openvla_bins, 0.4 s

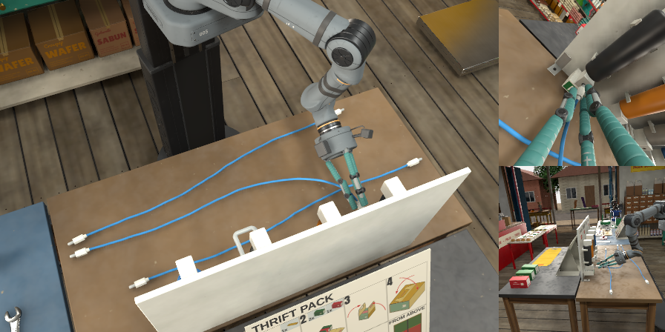R 291 95 1239, 35 93 -12, 16 -19 -97, 21. Base. Camera 1201, 1 -51 -86

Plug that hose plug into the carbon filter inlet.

131 133 125 128 128 128 0 128 128 128
